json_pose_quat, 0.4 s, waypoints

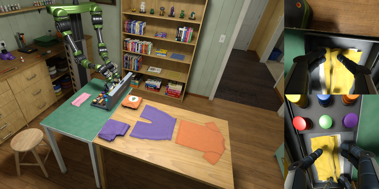R 699 -168 863, 0 0 -100, -93 -36 0, 46, tips 0 -32 146, 12 31 146, -12 31 146. L 635 -17 829, 0 0 -100, 94 33 0, 26, tips 0 22 145, 12 -21 147, -12 -21 146. Base. Camera 1856 -1167 1895, -48 66 -58, 78 62 6
{"right": {"position": [0.699, -0.168, 0.863], "rotation": [0.001, -0.824, 0.566, 0.000], "gripper": 0.046, "thumb": [0.000, -0.032, 0.146], "index": [0.012, 0.031, 0.146], "middle": [-0.012, 0.031, 0.146]}, "left": {"position": [0.635, -0.017, 0.829], "rotation": [0.001, -0.579, -0.816, 0.000], "gripper": 0.026, "thumb": [0.000, 0.022, 0.145], "index": [0.012, -0.021, 0.147], "middle": [-0.012, -0.021, 0.146]}, "base": [0.000, 0.000, 0.000]}

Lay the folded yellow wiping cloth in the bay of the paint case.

{"right": {"rotation": [0.000, -0.824, 0.566, 0.001], "thumb": [0.000, -0.032, 0.145]}, "left": {"position": [0.632, -0.018, 0.829], "gripper": 0.016, "thumb": [0.000, 0.016, 0.145], "index": [0.012, -0.016, 0.147], "middle": [-0.012, -0.017, 0.146]}}
